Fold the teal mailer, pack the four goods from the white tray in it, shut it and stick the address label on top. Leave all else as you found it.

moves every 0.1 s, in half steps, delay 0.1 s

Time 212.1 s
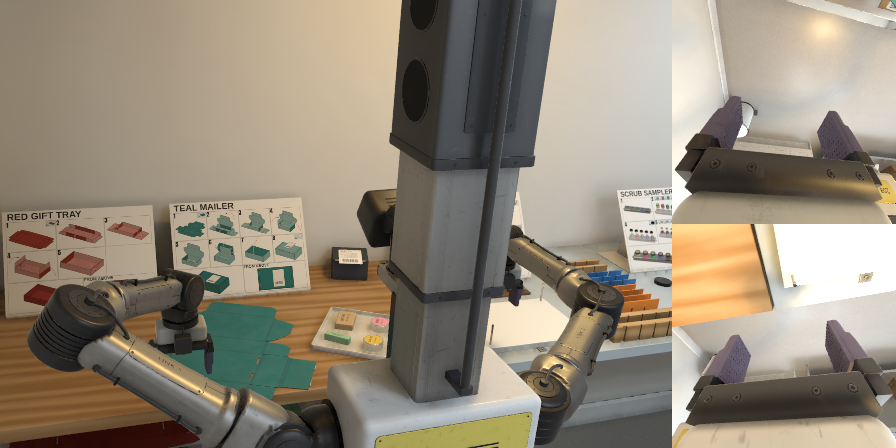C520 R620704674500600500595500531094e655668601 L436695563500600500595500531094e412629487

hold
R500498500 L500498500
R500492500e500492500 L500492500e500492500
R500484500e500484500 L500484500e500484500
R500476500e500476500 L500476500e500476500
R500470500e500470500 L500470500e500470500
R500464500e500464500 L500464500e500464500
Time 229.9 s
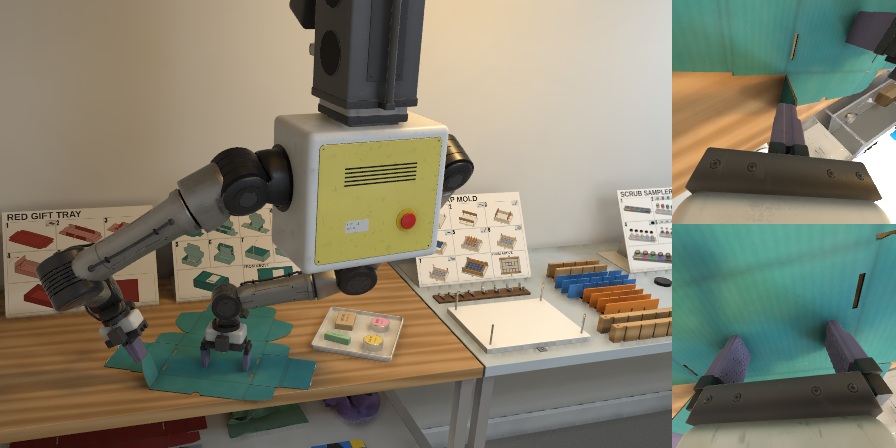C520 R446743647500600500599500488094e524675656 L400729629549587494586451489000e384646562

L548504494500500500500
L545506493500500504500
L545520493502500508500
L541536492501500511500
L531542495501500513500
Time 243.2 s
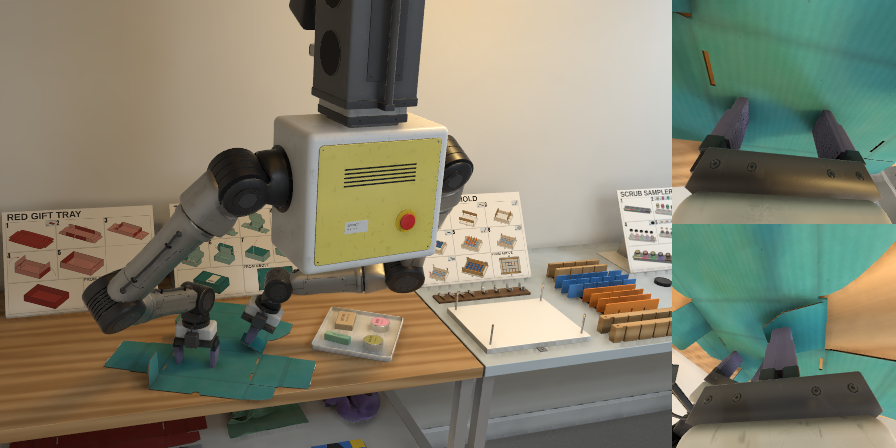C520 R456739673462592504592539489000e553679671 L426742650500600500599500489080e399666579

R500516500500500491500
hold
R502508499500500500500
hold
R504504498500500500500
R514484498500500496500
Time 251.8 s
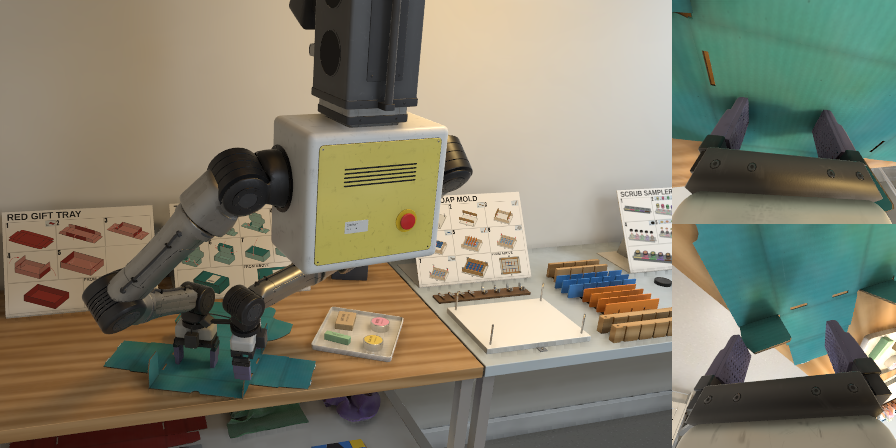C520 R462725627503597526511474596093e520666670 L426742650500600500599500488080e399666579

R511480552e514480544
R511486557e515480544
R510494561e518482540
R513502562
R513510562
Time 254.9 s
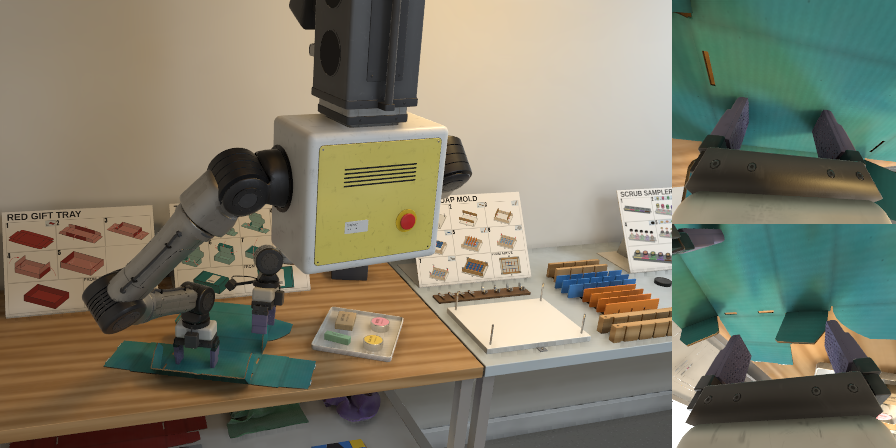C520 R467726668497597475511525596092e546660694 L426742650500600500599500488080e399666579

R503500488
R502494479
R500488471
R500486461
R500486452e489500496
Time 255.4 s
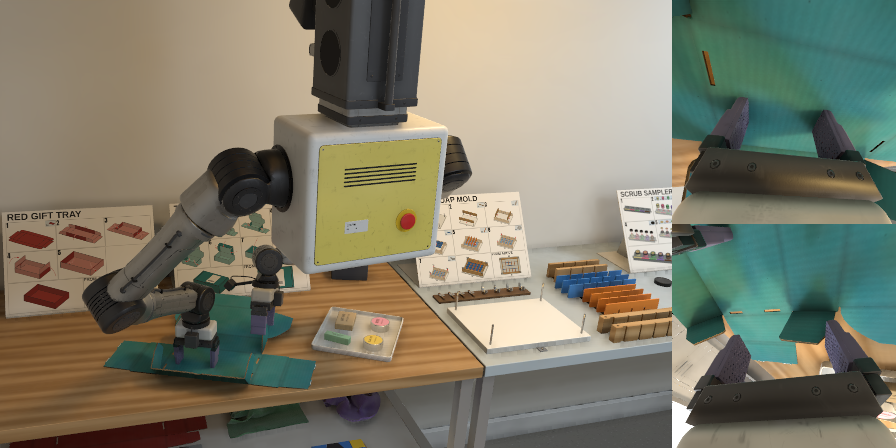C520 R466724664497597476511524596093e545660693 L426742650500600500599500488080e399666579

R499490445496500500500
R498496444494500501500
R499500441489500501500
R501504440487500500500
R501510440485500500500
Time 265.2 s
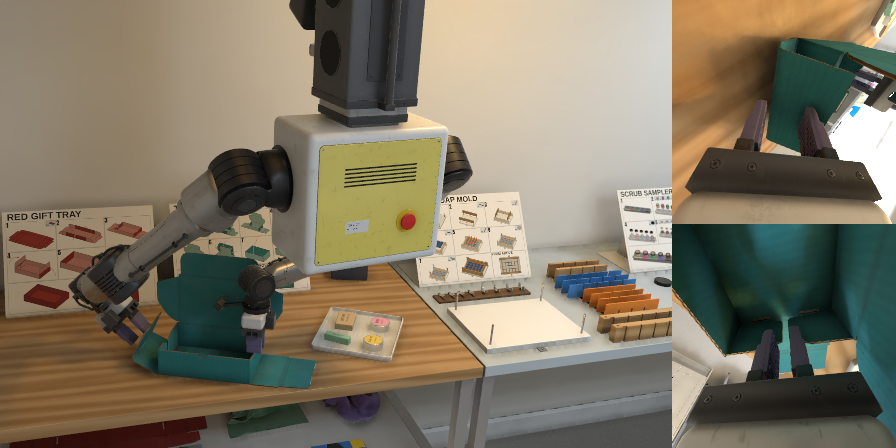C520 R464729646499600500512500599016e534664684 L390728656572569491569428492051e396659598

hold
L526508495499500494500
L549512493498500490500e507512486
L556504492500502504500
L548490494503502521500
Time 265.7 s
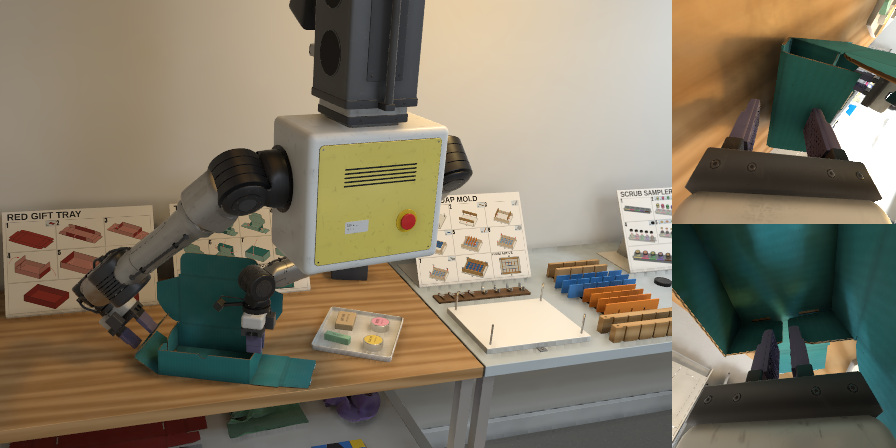C520 R464729646499600500512500599016e534664684 L396729655574567491566426493056e396660593

L542486492503500531500
L537486494505500535500
L532488494506500537500
L532494494504500538500
L531498495504500538500
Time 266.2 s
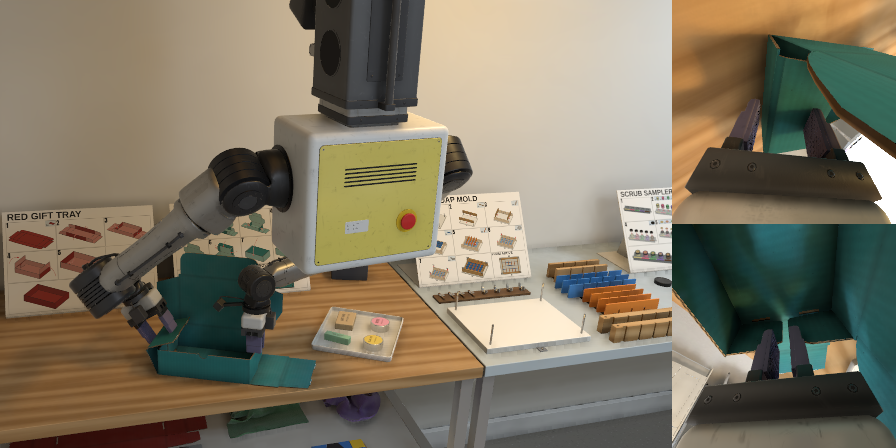C520 R464729646499600500512500599016e534664684 L406725654549587494586451490056e391658579

L529504496504500538500
L523510496504500538500
L516514497504500538500
L510520498504500538500
L507526497503500536500
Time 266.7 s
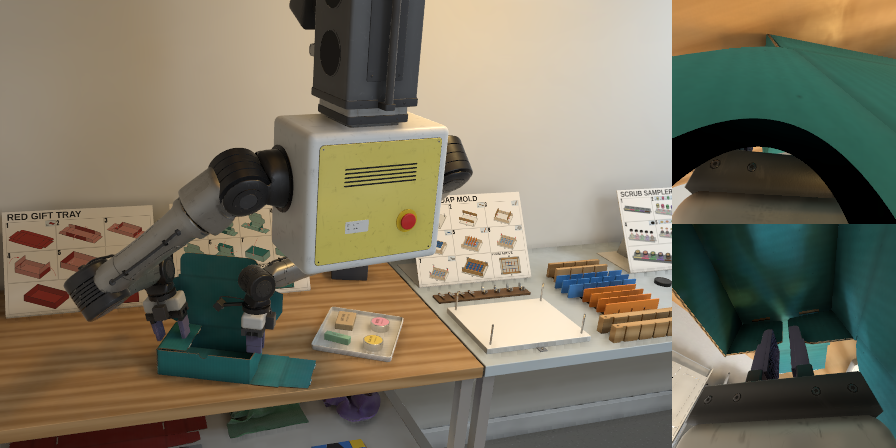C520 R464729646499600500512500599016e534664684 L411727653515599498598485489056e392659577

L504526498504502533500
L501526497503502530491
L497528499502500519500
L493528499501500511478
L487524500
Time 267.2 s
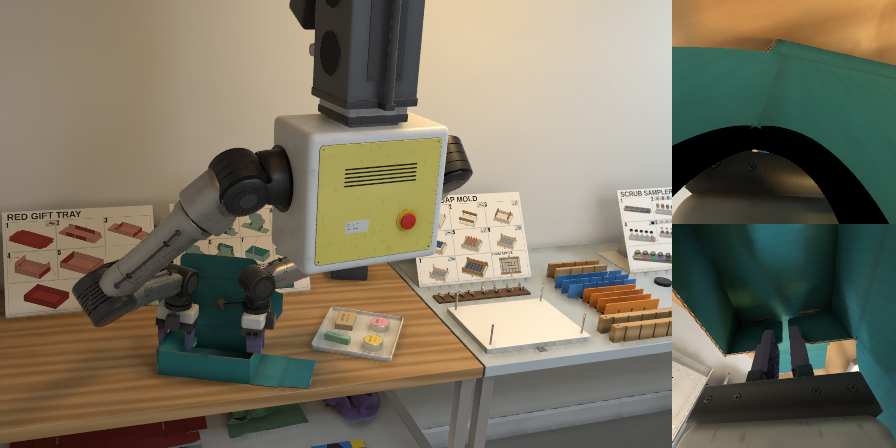C520 R464729646499600500512500599016e534664684 L411734653490599501599510488050e395662578

L485522500501500502490
L490520498499500498490
L491510500499500498485
L489506501
L489506501500500504500
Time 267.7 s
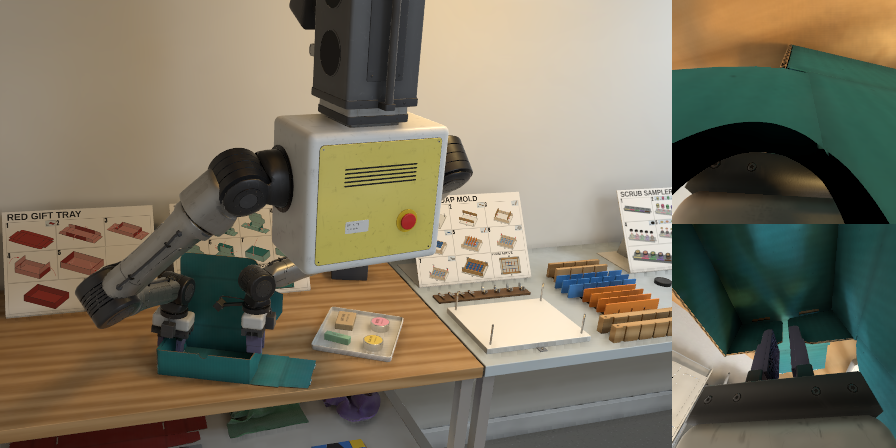C520 R464729646499600500512500599016e534664684 L408738653490599501599510488035e396663579

L487508501
L485510500502500508490
L487512500502500510490
L487512500502500508490
L487512500502498508490
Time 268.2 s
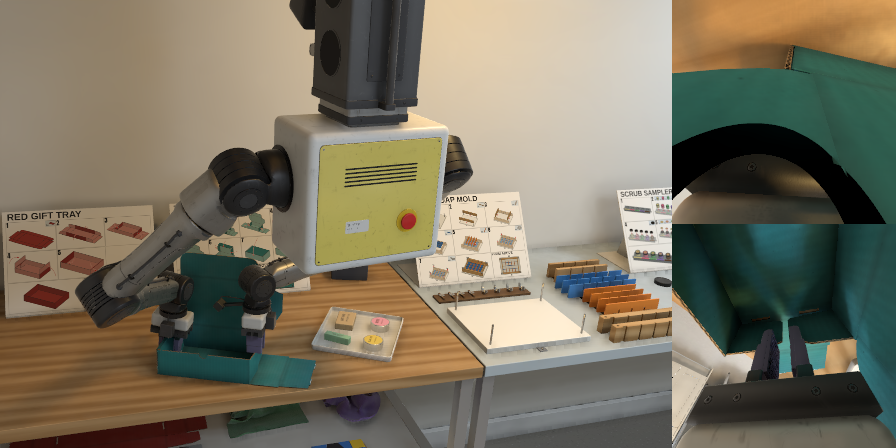C520 R464729646499600500512500599017e534664684 L408738654490600501599510488025e395662579

hold
hold
L491512500502500508490
L495510498500500500490
L497510499498500492490
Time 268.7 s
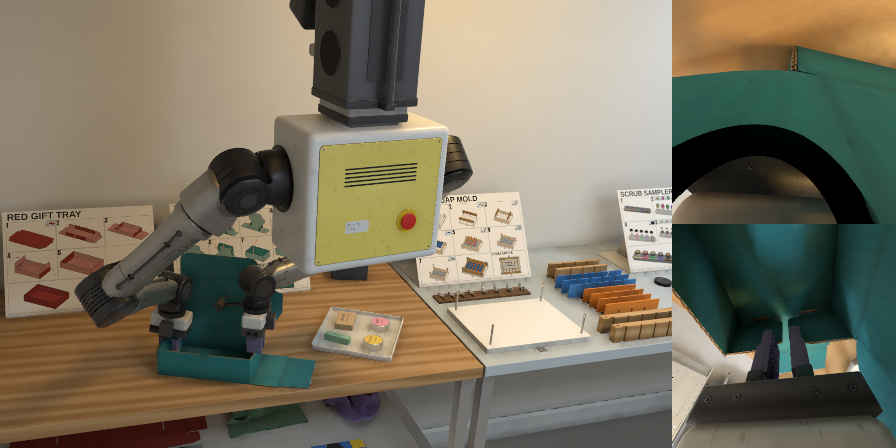C520 R464729646499600500512500599016e534664684 L407737654491600501599509488019e395662579

L497516499499500494500
L501526497501500502496
L501530497501500506500
L498538496500500509500
L498542496500500513495
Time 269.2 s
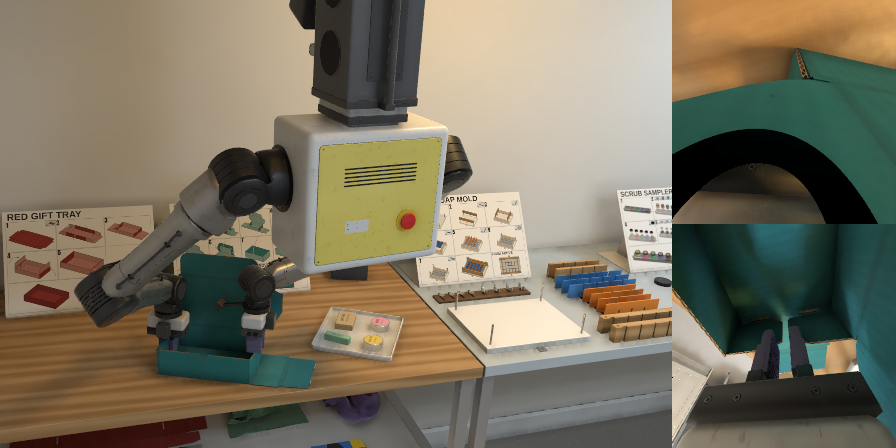C520 R464729646499600500512500599016e535664684 L407739654497600500599503488011e396663579

L499542494501500517500
L498542495502500519500
L498542495501500522504
L498538495500500524500
L499538494501498522500
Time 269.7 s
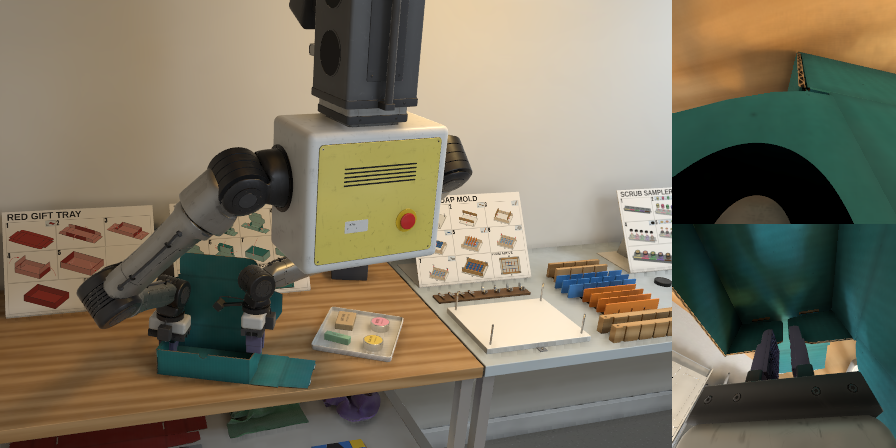C520 R464729646499600500511500599017e535664684 L406741654489599502599511488014e397664580

hold
R504502498500500500500 L505502498500500500500
hold
hold
hold
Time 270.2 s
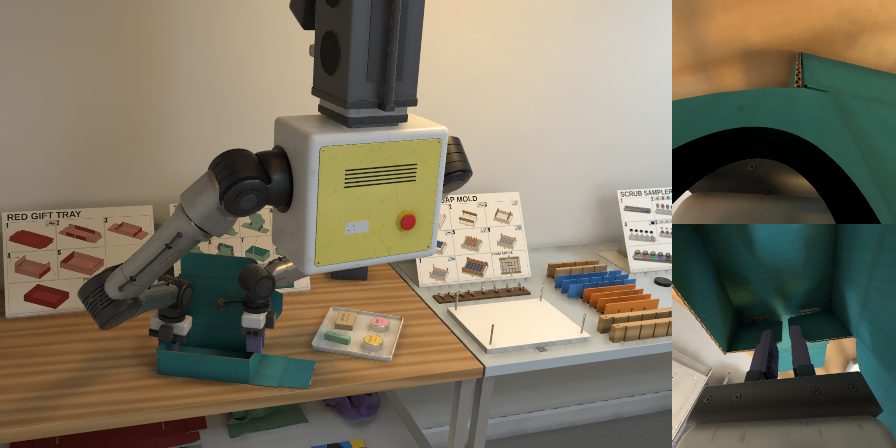C520 R464728646499600500511500599019e535664685 L406741654488599502599512488016e397664579

hold
L504504498499500494508
R504506498 L505504496499500487500
R504500498 L504502494498500486500
R504494498 L504500494498500486490
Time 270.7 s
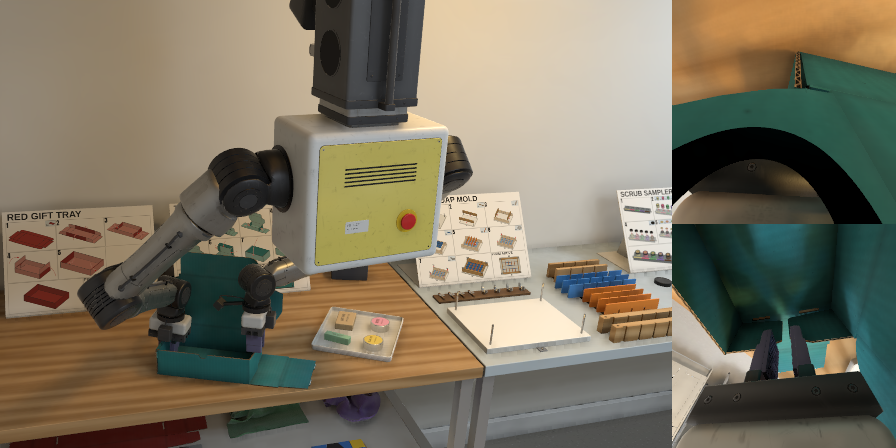C520 R464728646499600500511500599019e535664685 L407741654493600501599507488016e396663579

R504488500499502498500 L501500497499500489500
R510488502499506498488
R539494500500518500500
R569504493500532500481
R575512490499546498500
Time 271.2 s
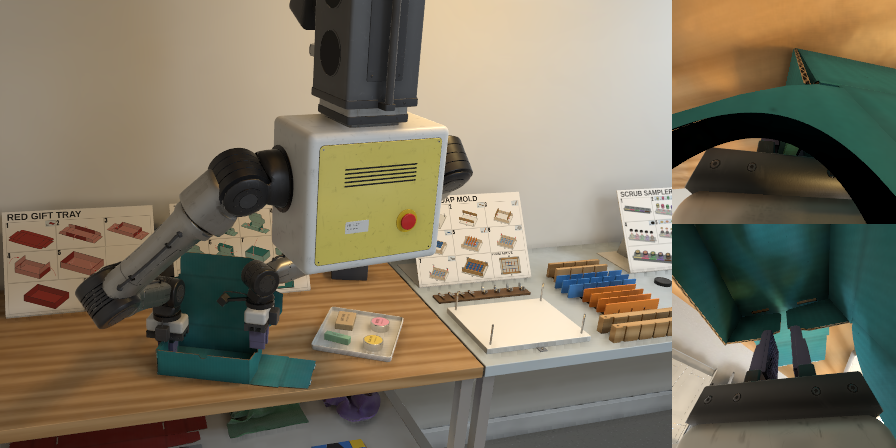C520 R468725646500600500518500598015e538665686 L407740653500600500599501488010e396663579

R563514493499558498500
R552516494500562500500e561528483
R546516494502562499500
R542516496502562499500
R544516495500562500500
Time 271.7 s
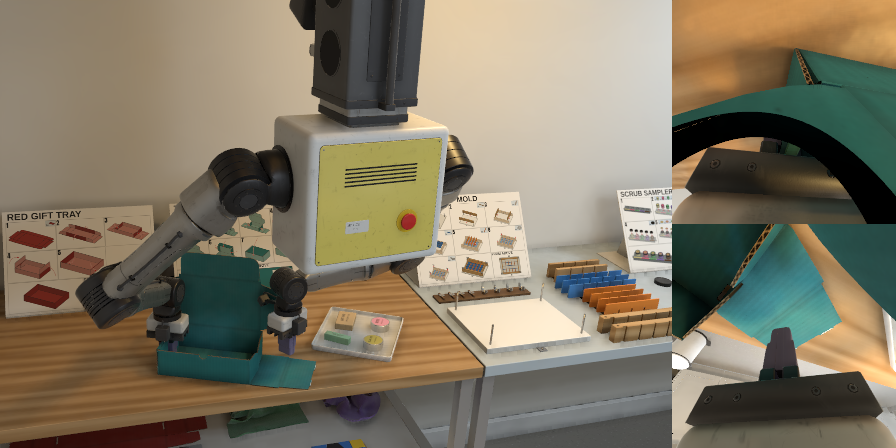C520 R486729644500600500569500572000e559674681 L407740653500600500599500488009e396663579

R544516495500562500500
R543516493500562500500e556520468 L500502500
R543516493500562500500e556516468
R544516495500562500500e557516465
R542516496500562500500e554516464
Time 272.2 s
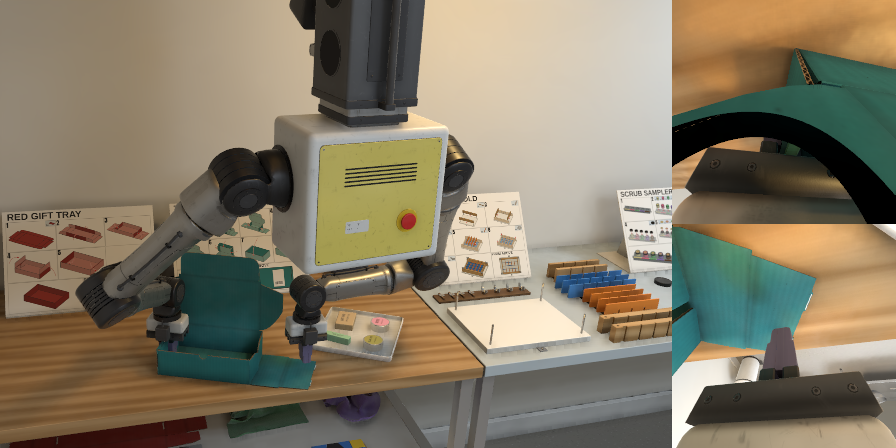C520 R498733642500600500598500521000e575679672 L407740653500600500599500488009e396663579

R538514496500556500500
R523508496500534500500
hold
hold
R500500500
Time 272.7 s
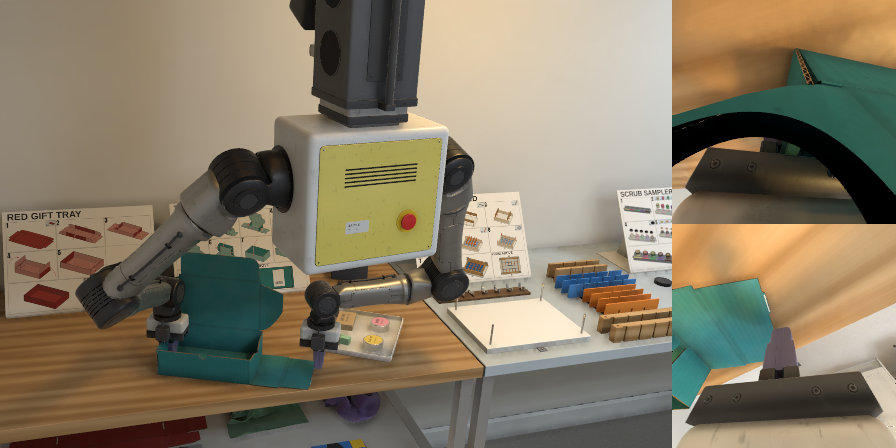C520 R505735642500600500599500488000e582681667 L407740653500600500599500488009e396663579

hold
hold
R498500501
R496500502
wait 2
R501518497
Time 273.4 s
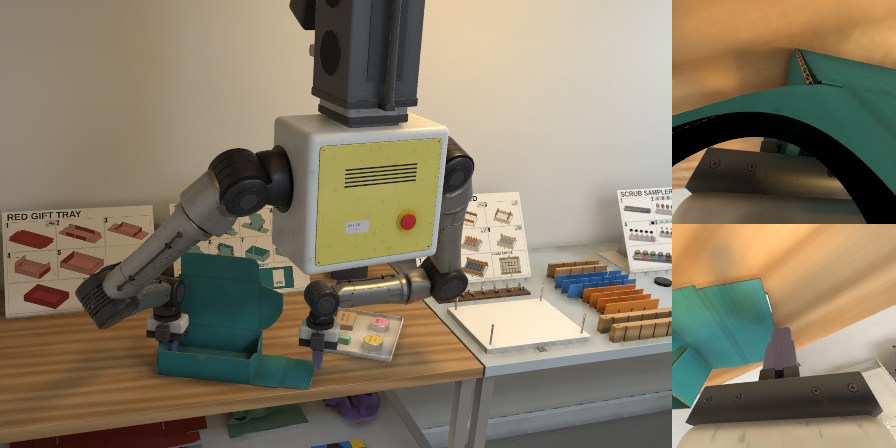C520 R504735642500600500599500488000e582681667 L407740653500600500599500488009e396663579

R501536497
R502538495
R501532497
R493520499
R486506502
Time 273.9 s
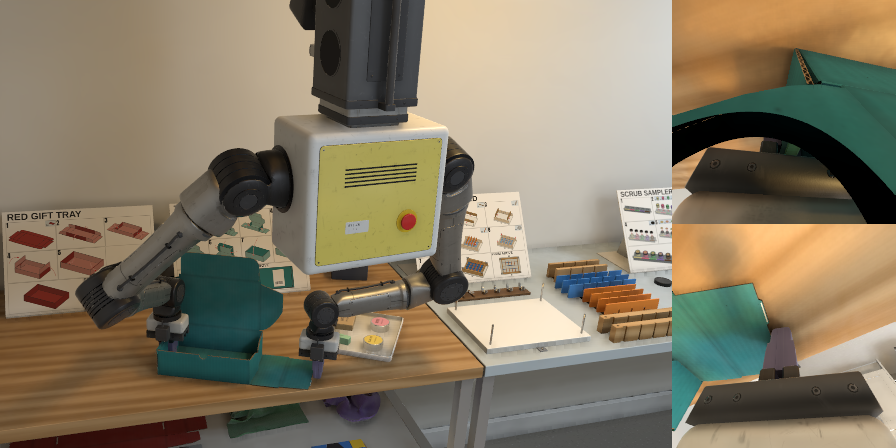C520 R504743641500600500599500488000e581683664 L407740653500600500599500488009e396663579

R483494501501500506500
R487484501502500514500
R490468502503500525500e527490512
R484456503503500531500e533486514
R473452504504500529500
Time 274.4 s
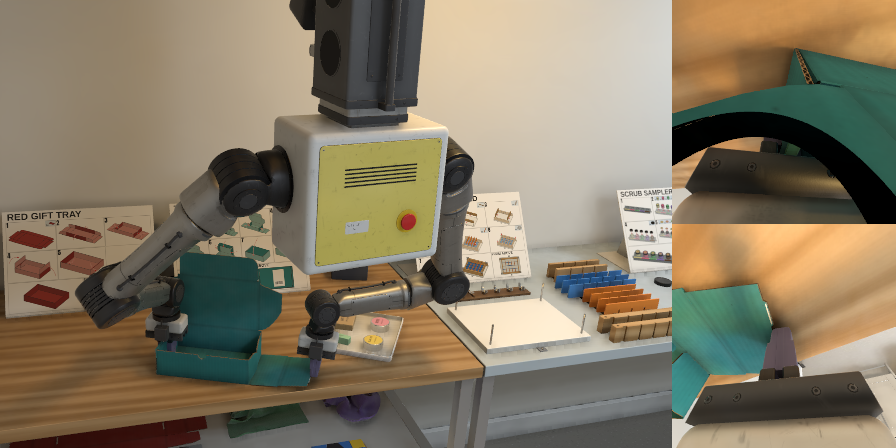C520 R502739641488599502599512488000e585681666 L407740653499600500599501488009e396663579

R465454505504500523500
R460462505502500514500
R467474504
R503500501
R540526497
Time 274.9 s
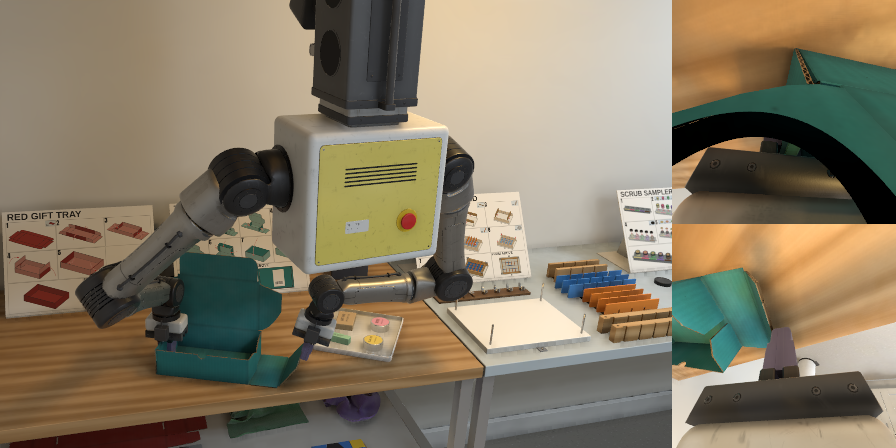C520 R495729642474597504596526488000e585681666 L406740653499600500599501488009e396663579

R552544494e546492494
R539550493e532494494
R521544497
R506534499
R492518502
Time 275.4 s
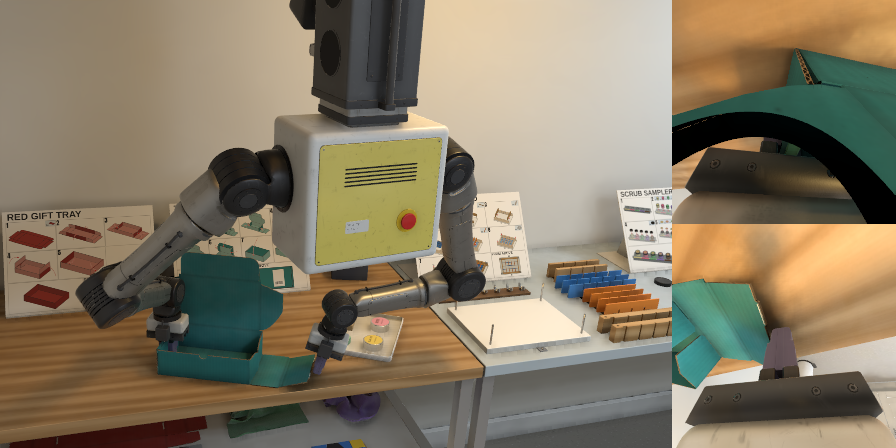C520 R504740641474597504596526488000e592680664 L407740653500600500599500488009e396663579

R484502503499500503500
R484488503500500515500
R487482501503500530500
R487476501504500538500
R479470503505500540510e534492493
